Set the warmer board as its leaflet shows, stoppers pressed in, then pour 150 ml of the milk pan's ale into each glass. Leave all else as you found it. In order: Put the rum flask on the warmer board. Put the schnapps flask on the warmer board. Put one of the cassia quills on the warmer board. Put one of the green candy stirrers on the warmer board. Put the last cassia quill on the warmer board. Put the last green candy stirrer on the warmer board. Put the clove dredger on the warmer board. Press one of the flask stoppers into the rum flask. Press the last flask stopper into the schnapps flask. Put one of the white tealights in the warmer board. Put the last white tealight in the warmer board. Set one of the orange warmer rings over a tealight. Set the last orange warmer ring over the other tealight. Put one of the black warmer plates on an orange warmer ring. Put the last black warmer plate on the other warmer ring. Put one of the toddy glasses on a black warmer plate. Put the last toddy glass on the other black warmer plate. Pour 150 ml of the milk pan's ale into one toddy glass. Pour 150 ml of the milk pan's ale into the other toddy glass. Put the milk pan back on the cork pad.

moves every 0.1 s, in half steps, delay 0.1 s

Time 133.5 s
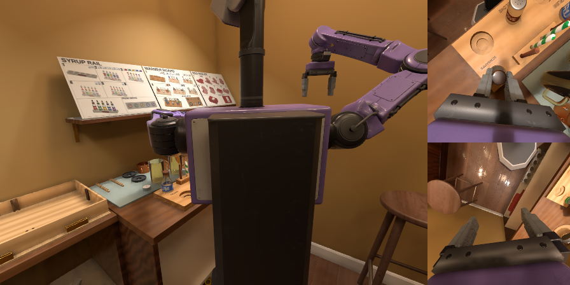C513 R607498457500600500400500507094e645482393 L488575506502591460400501496029e440516459

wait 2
L500504500
L500508500
L500512500
L500514500
hold
L500512500
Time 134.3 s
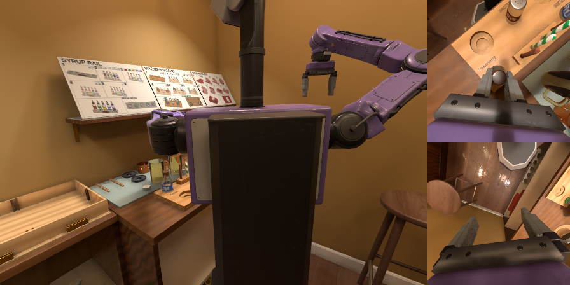C513 R607497456500600500400500507094e645482393 L488575506502591460400501496029e440516459

L500506500
L500500500
hold
hold
hold
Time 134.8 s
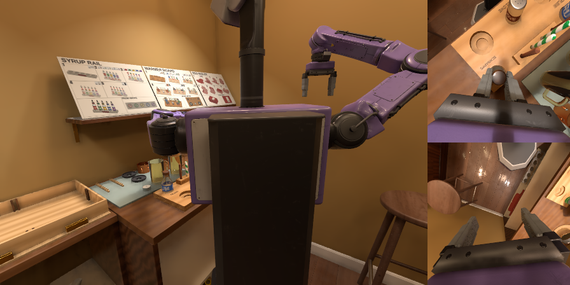C513 R607498457500600500400500507094e645482393 L488575506502591460400500496029e440516459

L500500500500500500513
hold
hold
hold
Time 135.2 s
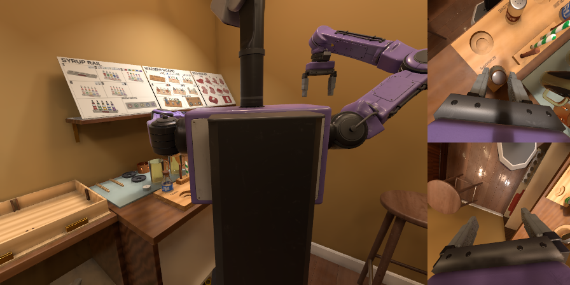C513 R608498457500600500400500507094e645482393 L488575506502591459400500496042e440516459

L500498500
L500494500500502500500
L499486504500506500500
L499472507503508500500
L500458513504506501500
